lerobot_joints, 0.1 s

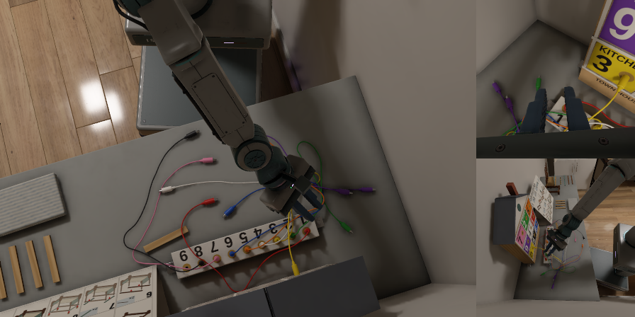R joints 3 33 32 111 85 9 -122, 590 308 174, 42 59 -69, 85 -53 6, 20. Torso joints 488. Camera 726 166 1309, -21 -1 -98, -3 100 -1
{"j1.pos": 3.1, "j2.pos": 32.8, "j3.pos": 31.9, "j4.pos": 111.2, "j5.pos": 84.6, "j6.pos": 8.8, "j7.pos": -122.3, "grip.pos": 18, "t1.pos": 488.3}

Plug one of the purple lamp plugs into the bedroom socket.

{"j1.pos": -2.1, "j2.pos": 33.2, "j3.pos": 26.9, "j4.pos": 110.7, "j5.pos": 71.9, "j6.pos": 16.2, "j7.pos": -115.5, "grip.pos": 18, "t1.pos": 488.3}
